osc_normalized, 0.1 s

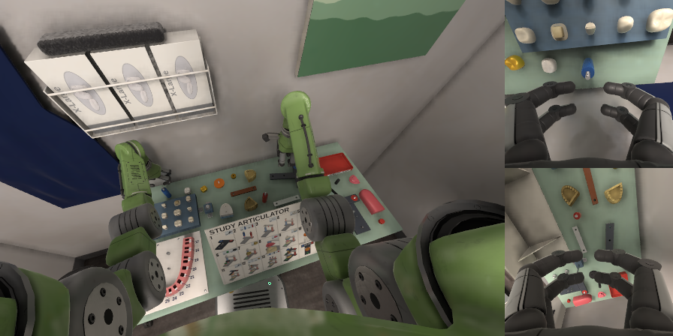R 525 -183 1098, 0 0 -100, 99 -11 0, 14, tips 18 -15 130, 18 15 130, -18 15 130, -18 -15 130. L 594 377 916, 9 0 -100, -6 100 0, 36, tips 18 27 131, 18 -26 130, -18 -26 130, -18 26 130. Base. Head -7 56. Camera 107 -7 1682, 56 -7 -83, -12 -99 0

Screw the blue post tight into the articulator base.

[0.000, 0.000, 0.000, 0.000, 0.000, 0.000, 0.77, 0.000, 0.000, 0.000, 0.000, 0.000, 0.000, 0.000, 0.000, 0.000, 0.000, 0.000, 0.000, 0.000, 0.001, -0.003, 0.000, 0.000, 0.000, 0.42, 0.000, 0.000, 0.000, 0.000, 0.000, 0.000, 0.000, 0.000, 0.000, 0.000, 0.000, 0.000, 0.000, 0.000, 0.000, 0.000, 0.000]
